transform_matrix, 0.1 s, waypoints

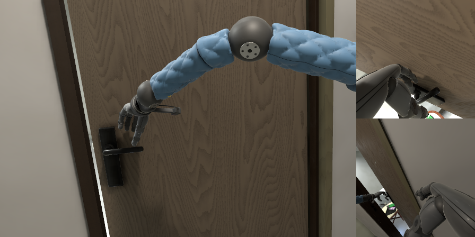R 287 85 1341, -22 81 -54, 96 27 2, 96, tips 17 -13 122, 29 106 124, 6 107 125, -18 107 121. L 435 827 1113, 27 36 -90, -94 -10 -32, 62, tips 17 -8 124, 27 -86 125, 6 -86 125, -16 -87 121. Camera -578 809 1406, 96 -12 -25, -15 -98 -11
right matrix: -0.158 0.963 -0.216 0.287 0.516 0.267 0.814 0.085 0.842 0.018 -0.539 1.341; gripper: 0.096; thumb: 0.017 -0.013 0.122; index: 0.029 0.106 0.124; middle: 0.006 0.107 0.125; ring: -0.018 0.107 0.121
left matrix: 0.199 -0.943 0.267 0.435 -0.929 -0.096 0.356 0.827 -0.310 -0.319 -0.896 1.113; gripper: 0.062; thumb: 0.017 -0.008 0.124; index: 0.027 -0.086 0.125; middle: 0.006 -0.086 0.125; ring: -0.016 -0.087 0.121

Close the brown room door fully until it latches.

right matrix: -0.159 0.963 -0.215 0.287 0.515 0.267 0.815 0.085 0.842 0.019 -0.538 1.341
left matrix: 0.199 -0.943 0.266 0.442 -0.930 -0.096 0.356 0.828 -0.310 -0.318 -0.896 1.104; gripper: 0.054; thumb: 0.017 -0.011 0.124; index: 0.027 -0.082 0.125; middle: 0.006 -0.081 0.125; ring: -0.016 -0.082 0.121
